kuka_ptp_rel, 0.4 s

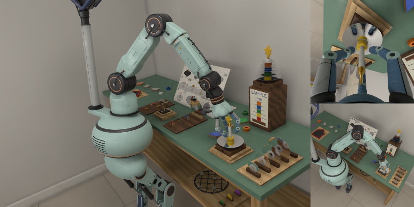R joints 77 35 106 20 20 -79, 108 -555 99, 6 -30 -95, 96 -23 14, 41, tips 0 -29 147, 25 14 147, -24 14 146. Torso joints 278. Base. Camera -850 -1127 742, 62 68 -39, 68 -71 -15

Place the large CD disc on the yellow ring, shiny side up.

PTP_REL {A1 -0.49, A2 -2.44, A3 -9.07, A4 -10.78, A5 10.28, A6 11.30}
GRIP(31.2)
SET_thumb({thumb_x 0.0, thumb_y 6.0, thumb_z -0.1})
SET_index({index_x -5.1, index_y -3.2, index_z 0.0})
SET_middle({middle_x 3.4, middle_y -1.6, middle_z 0.1})
